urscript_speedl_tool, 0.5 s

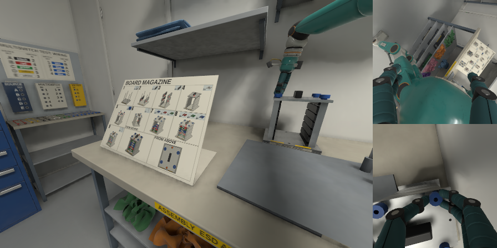R 436 17 607, -3 98 18, 66 -12 74, 16, tips 0 -18 145, 12 16 147, -12 16 146. L -242 144 -363, 21 58 79, -25 -75 62, 126, tips 0 75 145, 12 -74 147, -12 -74 147. Base. Head -46 16. Camera 229, 0 28 96, 100 0 0

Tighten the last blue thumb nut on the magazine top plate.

speedl(in_tool([0.000, 0.000, 0.001, 0.00, 0.00, 1.97]), a=5) # right
rq_move(251) # right
set_thumb([0.000, -0.002, 0.002]) # right
set_index([0.000, -0.002, -0.002]) # right
set_middle([0.000, 0.000, 0.000]) # right
speedl(in_tool([0.000, 0.000, 0.000, 0.00, 0.00, 0.00]), a=5) # left
rq_move(0) # left
set_thumb([0.000, 0.000, 0.000]) # left
set_index([0.000, 0.000, 0.000]) # left
set_middle([0.000, 0.000, 0.000]) # left
set_base([0.000, 0.000, 0.000])
set_head([0.00, 0.00])
